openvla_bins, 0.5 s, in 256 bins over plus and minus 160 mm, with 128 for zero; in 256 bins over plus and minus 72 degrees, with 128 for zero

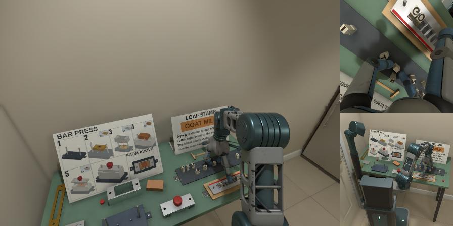R 231 249 841, 0 84 53, -95 17 -26, 27, tips 0 -23 157, 124 0 138, 0 23 157, -124 0 138. Base. Camera 1474, 0 -85 -53

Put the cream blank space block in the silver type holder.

128 129 129 128 128 128 14 128 136 128 128 128 128 128 121 128 128 128 128 128 128 128
